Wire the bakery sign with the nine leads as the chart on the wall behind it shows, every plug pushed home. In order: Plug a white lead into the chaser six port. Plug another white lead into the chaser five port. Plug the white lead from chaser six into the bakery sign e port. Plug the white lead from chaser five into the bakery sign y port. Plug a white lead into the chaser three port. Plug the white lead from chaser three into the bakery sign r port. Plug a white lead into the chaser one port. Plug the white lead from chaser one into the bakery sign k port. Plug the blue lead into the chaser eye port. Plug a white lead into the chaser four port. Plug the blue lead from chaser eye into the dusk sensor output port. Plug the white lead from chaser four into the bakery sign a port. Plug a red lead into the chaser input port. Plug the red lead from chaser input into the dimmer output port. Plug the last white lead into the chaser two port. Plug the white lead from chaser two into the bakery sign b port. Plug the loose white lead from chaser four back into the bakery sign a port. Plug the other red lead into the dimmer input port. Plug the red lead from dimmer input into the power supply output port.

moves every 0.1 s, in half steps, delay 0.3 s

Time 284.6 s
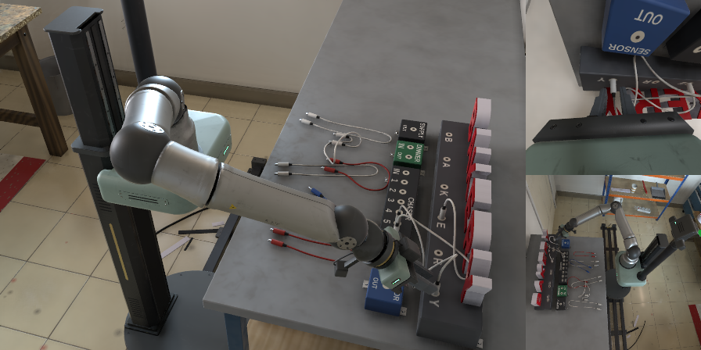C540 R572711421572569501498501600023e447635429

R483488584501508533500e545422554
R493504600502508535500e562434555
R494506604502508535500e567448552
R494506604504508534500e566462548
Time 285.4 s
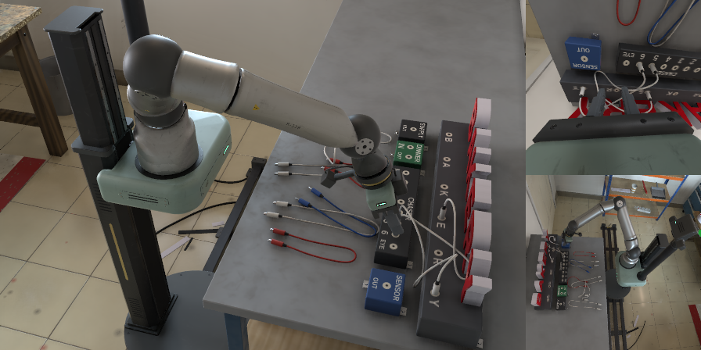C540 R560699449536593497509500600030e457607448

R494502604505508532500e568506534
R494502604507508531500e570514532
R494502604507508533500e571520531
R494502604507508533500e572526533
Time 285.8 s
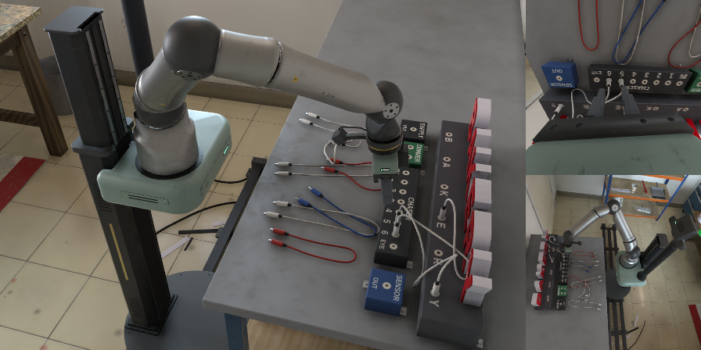C540 R559700472511599498516500599030e472604457

R495502606507508533500e571530536
R494504604509508531500e569534536
R496506603509508531500e567538539
R494510604509508531500e567544539
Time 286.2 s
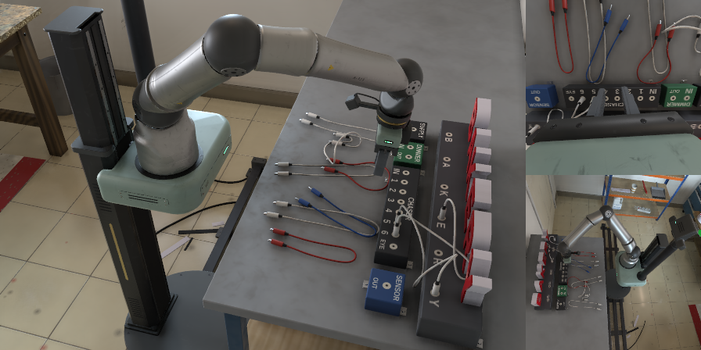C540 R558700495486599503522500598030e487608464

R496514603508508529500e564546540
R496520601509508524500e560548543
R498526601509506523500e556552544
R497530599509506523500e555556547
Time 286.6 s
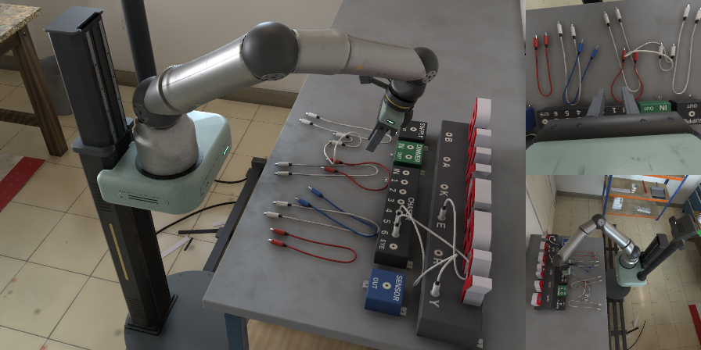C540 R557702518464593510528500596030e502616473

R499532596509506523500e552558550
R498532594508506521500e548560551
R498532594508506521500e542560552
R498528580507506517500e534552546
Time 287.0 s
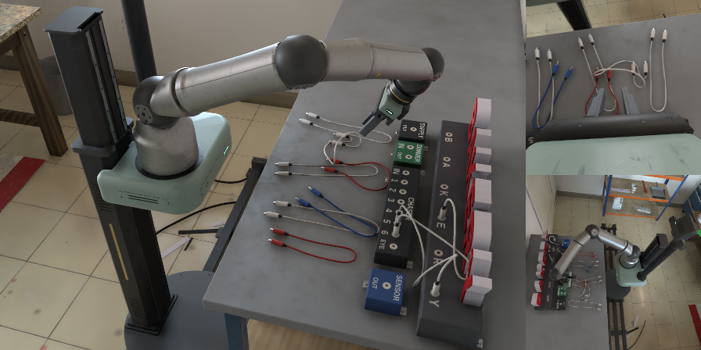C540 R556707540448583518533500595030e515628483

R500520558505504511500e522540533
R499512534504502507500e512526519
R499506519
R500502508
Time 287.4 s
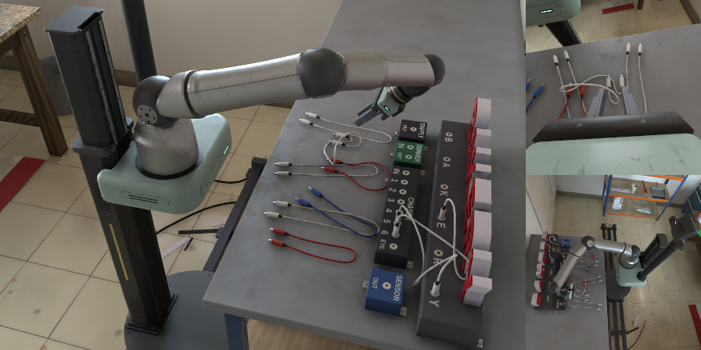C540 R556714560437573524537501593030e525640494

hold
hold
hold
hold
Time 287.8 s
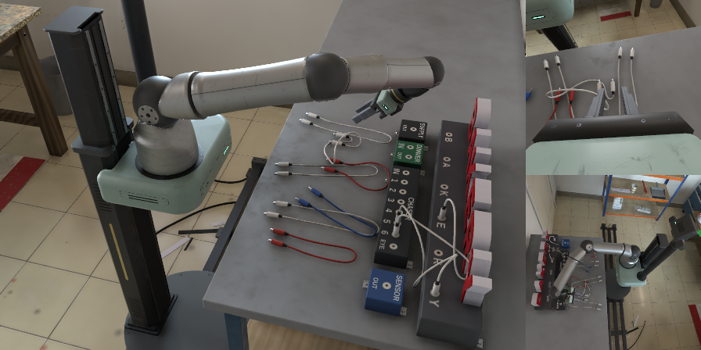C540 R555715565434571526537500593030e526644498

R493514504500500500485
R483530507
R476544509500502500500
R474552510
R473548508
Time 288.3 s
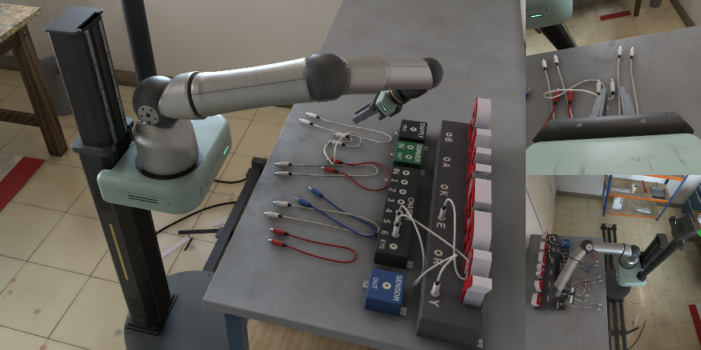C540 R554717566435571526537500593014e526644497

R474538505
R484528501
R491524498
R495516497
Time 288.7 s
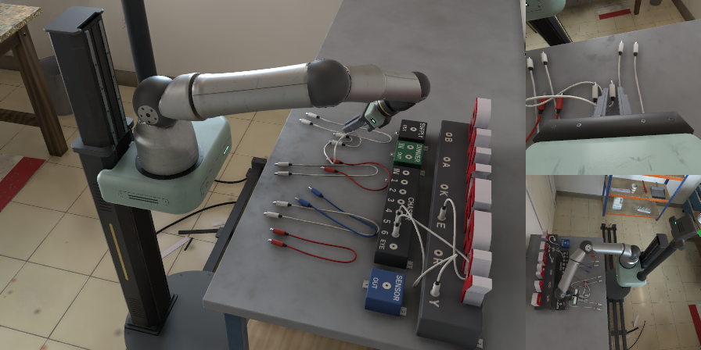C540 R549728568435571527538500592015e527647496

R498508499e500510494
hold
hold
hold
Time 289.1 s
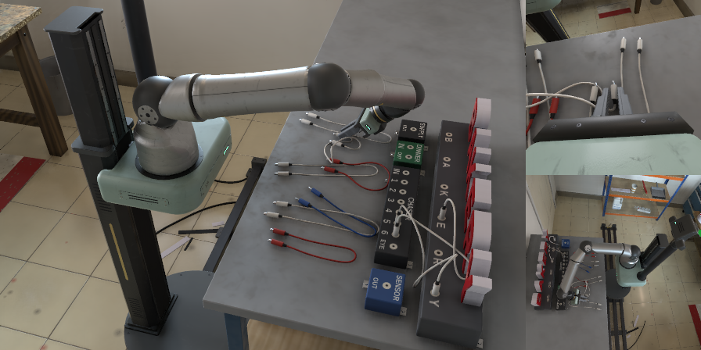C540 R547732567435571527538500592015e527649496

R498504499500500500485
hold
hold
hold
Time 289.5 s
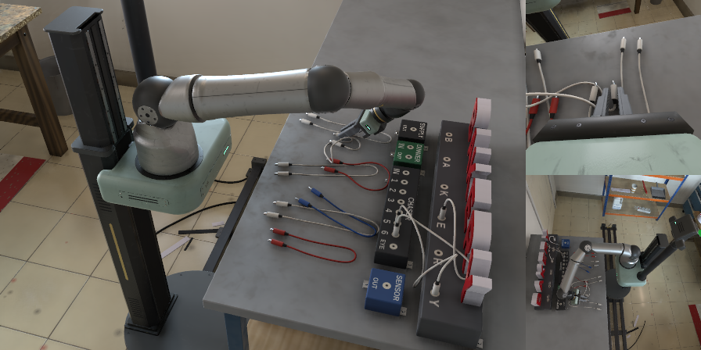C540 R547732567435571527538500592015e527650495

hold
hold
R501482498498498499500
R505458496496498495500
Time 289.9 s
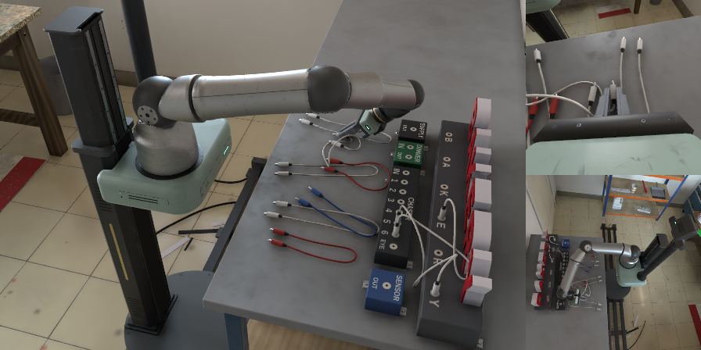C540 R547732567435571528539499592010e527650495

R510430491494496487500
R512418482493492483500
R510430464491490476500e468424484
R510454447489488470500
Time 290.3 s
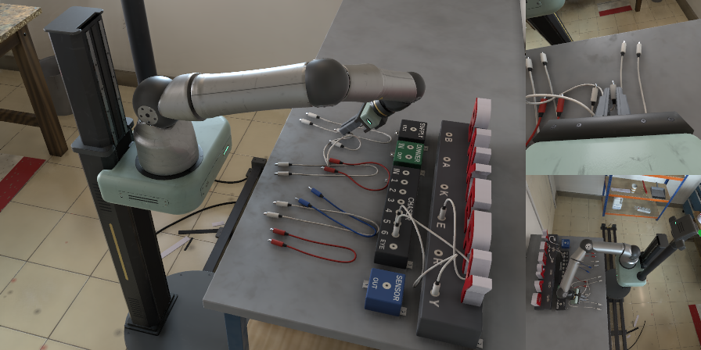C540 R547726567437573526538500593010e526646495

R509470437489486468500
R509478437489486468500
R508480435491486467500
R508478435493486467500e447440469
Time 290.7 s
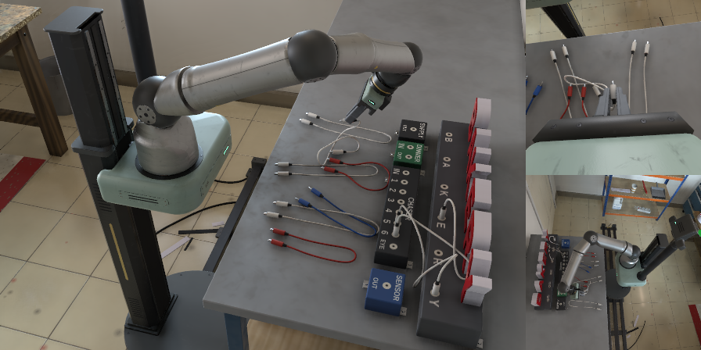C540 R550713558452586515530500595010e519629492

R509478437493488467500e443444469
R511480437492488465500e438444474
R511478437494486464500
R509476437494486466500
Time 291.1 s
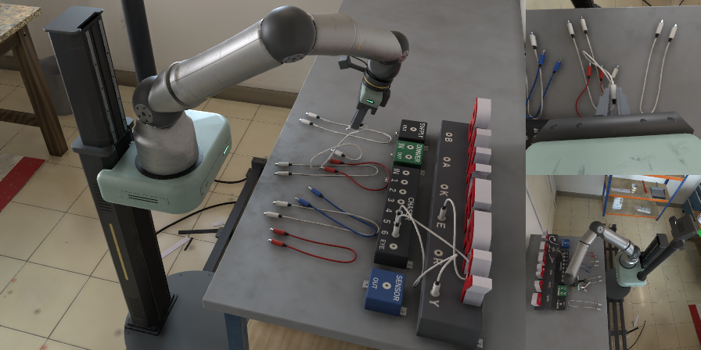C540 R552708543474596505520500598010e508614486

R510476439496488466500
R510478439496488466500
R510476439496486466500e429460483
R511474438498486465500
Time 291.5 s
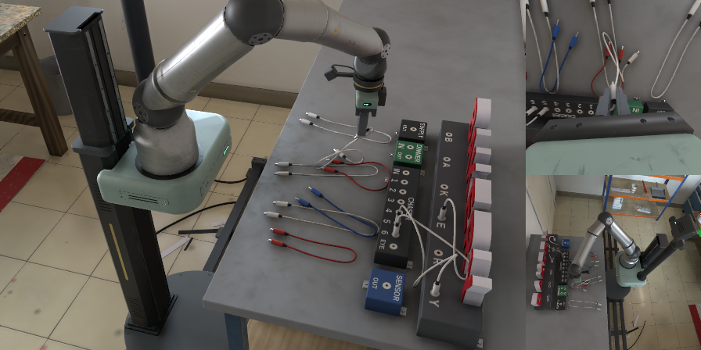C540 R554703529500600499510501600010e494602481

R511474438500488465500
R512474440500488465500
R516478441501488466500
R522482440503488466500
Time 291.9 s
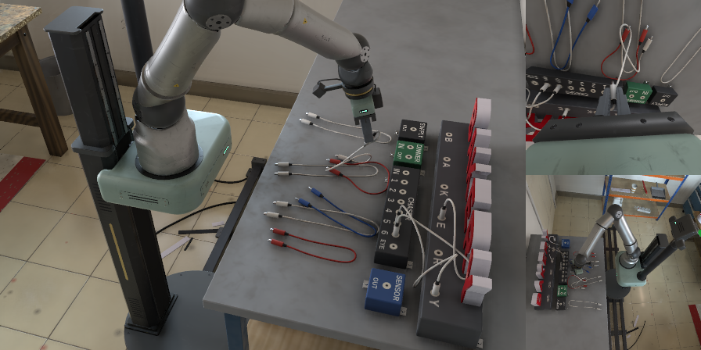C540 R556698516527596499500501600010e478593477

R534490438504488463500
R541496440503488466500e492494509
R537500456501490475500e509496516
R523510472502494485500e513506494
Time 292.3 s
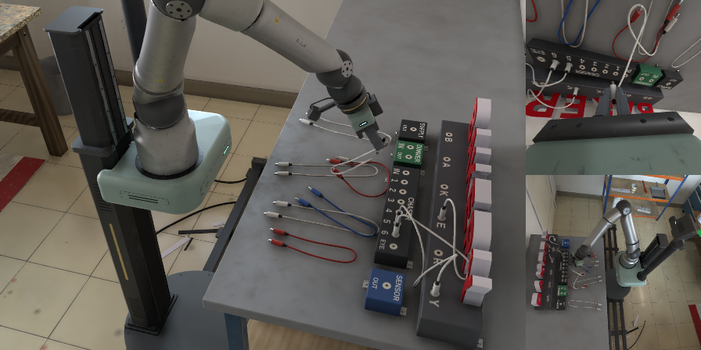C540 R560694504548588503492501600010e464587477

R519512480503496489500e504532441
R522510475503496489500
R521516477501496489500
R516538489500498492500
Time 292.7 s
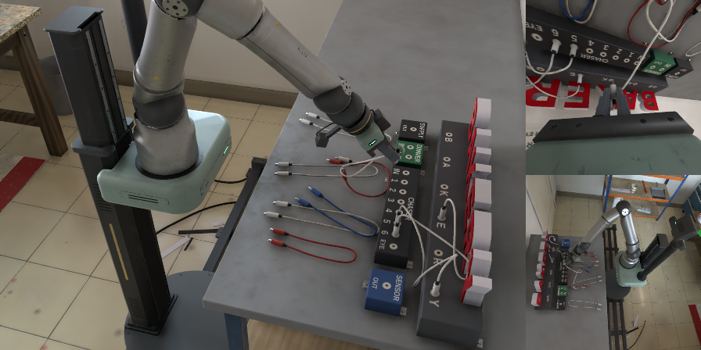C540 R567695495564576510484501599010e465587477

R512556492500500494500
R509564495
R504564501
R502556499
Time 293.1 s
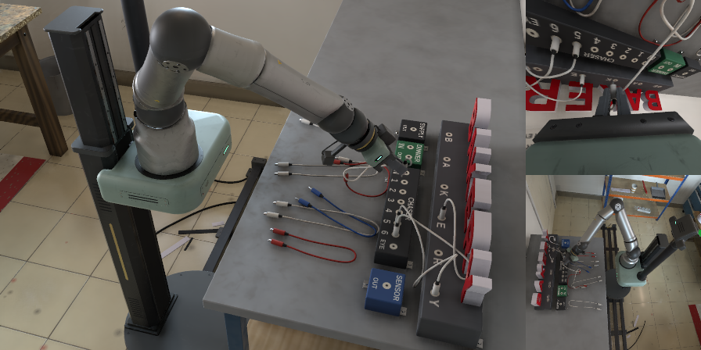C540 R571701491568572512482501598010e465601457

R502540499
R502524499
R500510500
R500504500
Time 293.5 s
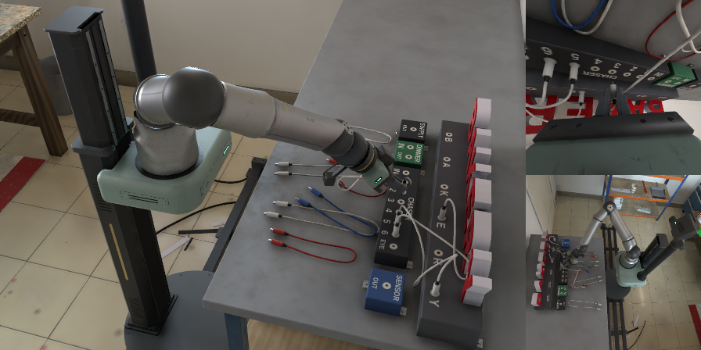C540 R572714490569571512482501598010e469619443

hold
R500500500
hold
hold
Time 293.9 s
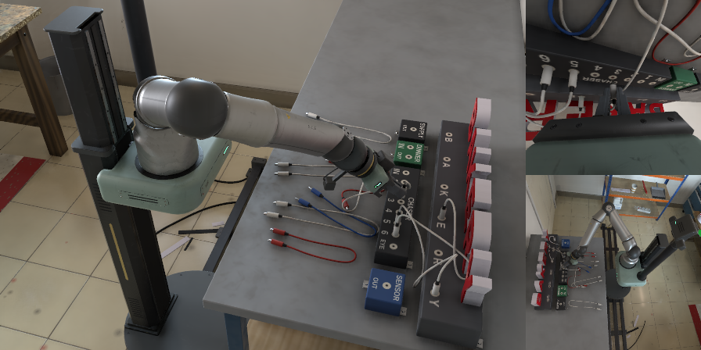C540 R572716490569571512482501598010e470623441

R498506501503498495500
R498510501504500493500
R499512498
R500514500499500498500
R500516500
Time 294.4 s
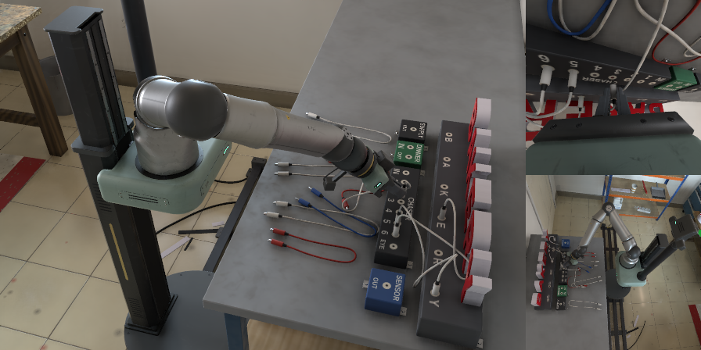C540 R573716490569571512482501598010e470625439

R500520500
R500520500
R500520500
hold
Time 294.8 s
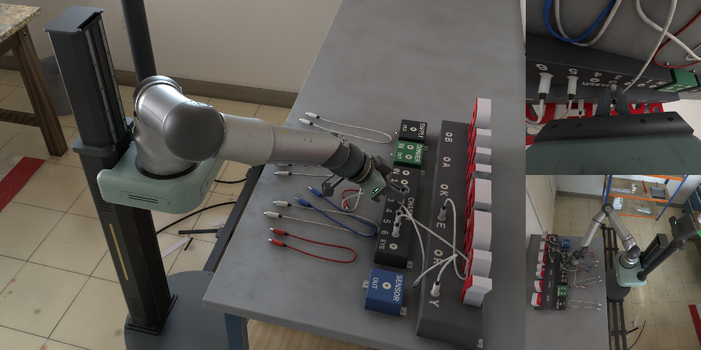C540 R572719490572568513482501598010e469632436

hold
R500506500
R500498500
hold
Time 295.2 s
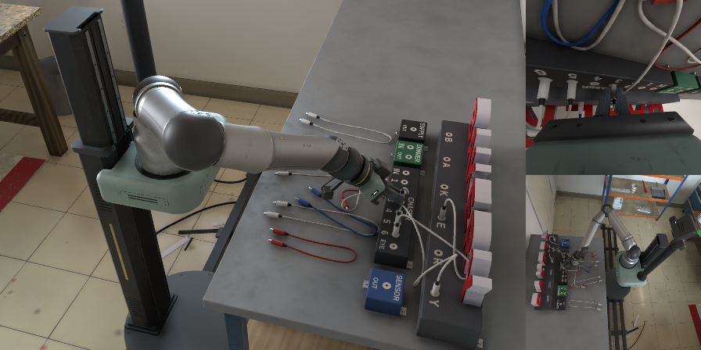C540 R572721490573567513482501598010e469635434

hold
R498496501500500500514
R498496501502500499513
hold
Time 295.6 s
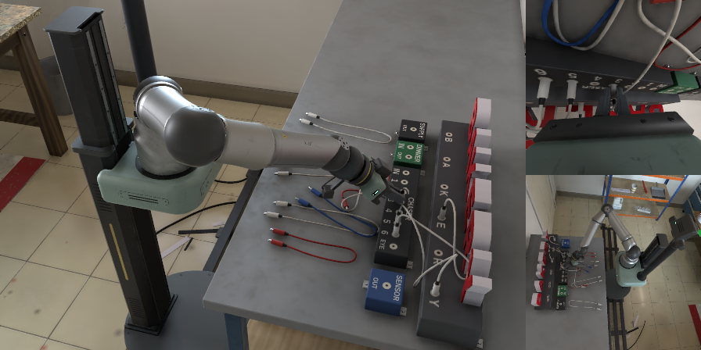C540 R572721490572569513482500598010e469633435

R500502500500500500500
R500498500
R489484497e490472509
R476466495499500502500e476444519
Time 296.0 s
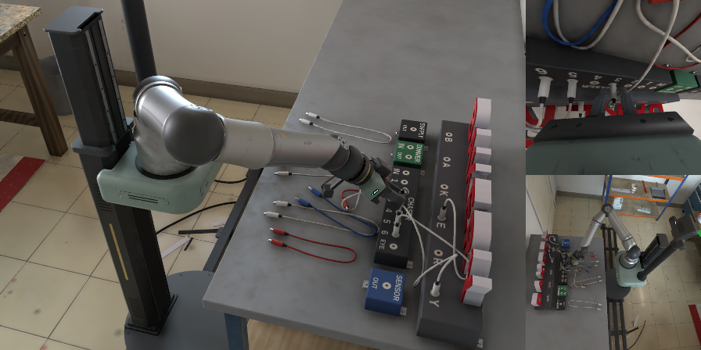C540 R572720490572568514482500598024e469633435

R456448492499504511500
R443444489497508520507
R448460500495508526500
R463480511496508530500
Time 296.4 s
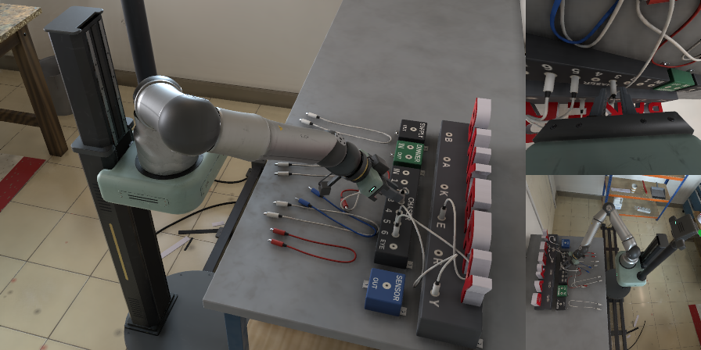C540 R569716490571569513482500598023e466627437

R482490516497510526500e537402641
R495492518498510521500e530454581
R499500519498508521500e521494523
R498506523498508523500e521514494
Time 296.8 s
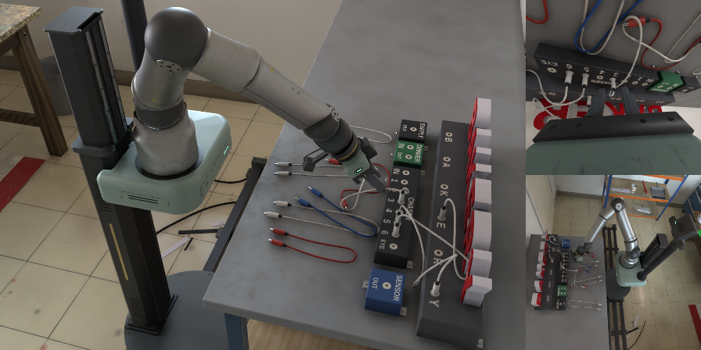C540 R559708489558581507488500599030e465597461

R494508531498510530500
R493508533499512534500
R493508535502512535500
R493506535502512535500
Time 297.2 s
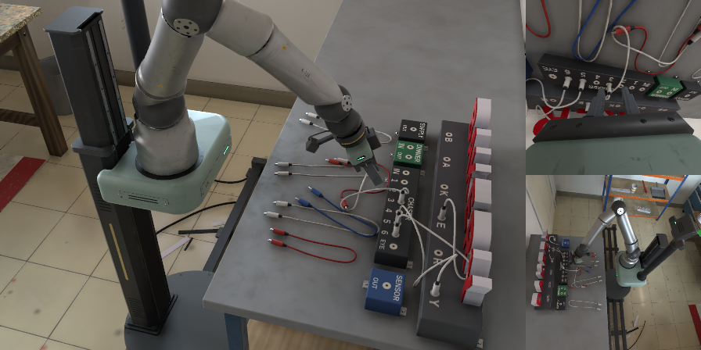C540 R558708494544590502494500600030e470593471

R493504535502512535500
R493504535502512535500
R493504535502512535500
R496504537504512534500
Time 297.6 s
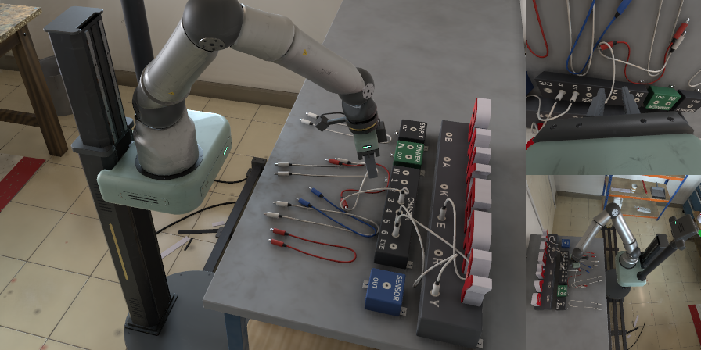C540 R556709501520598500504500600030e479599469

R496504537506512534500e554542505
R494504537506512534500e552544506
R494504537506512534500e551544510
R495506541506512534500e551548512
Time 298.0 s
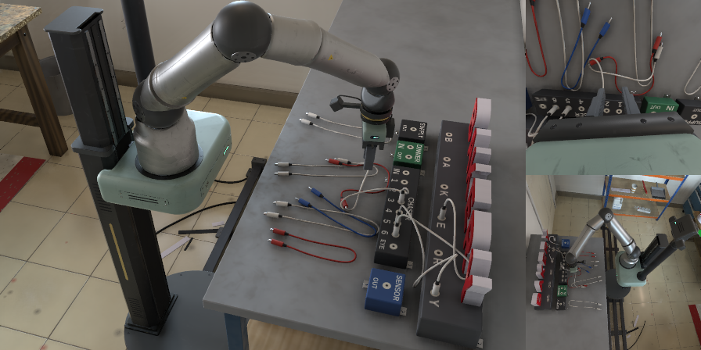C540 R555710509493600501513500599030e490606470

R496512543507512533500
R494518545509512533500
R495526547509512533500
R497532547509512533500
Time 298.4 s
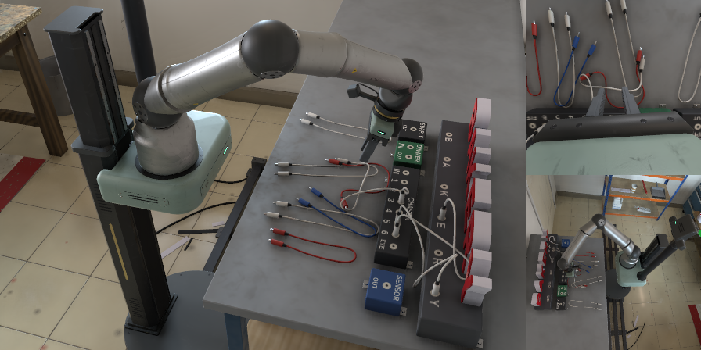C540 R554711518468595507522500598030e502616472

R497536549511512532500
R498536544510512528500
R499528534508508521500
R498516523506504513500
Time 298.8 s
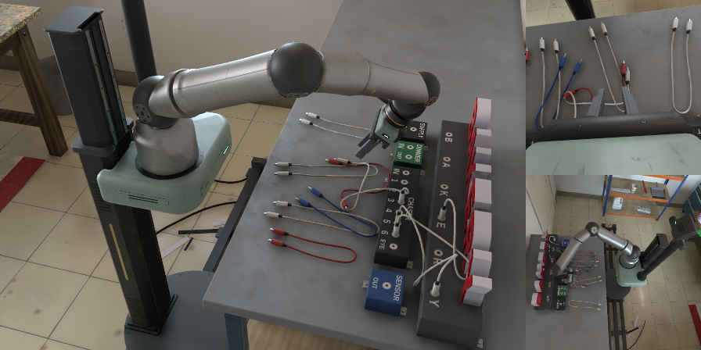C540 R553716528447583517531500595030e513629477

R499508511
R500504506501502502500
R501502502
hold
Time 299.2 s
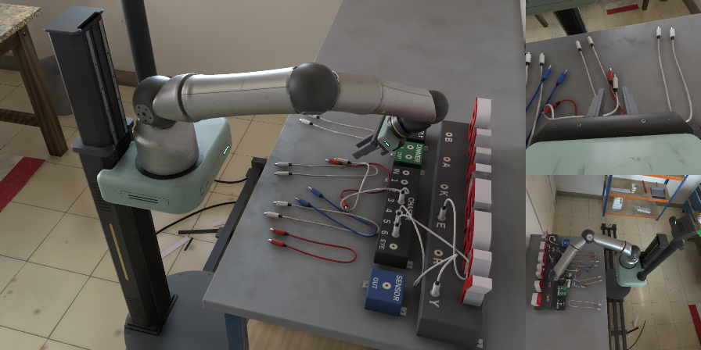C540 R552722535436572525537500593030e520641480

hold
R489508505500500500486
R477516509e497506488
R472524512500502500500
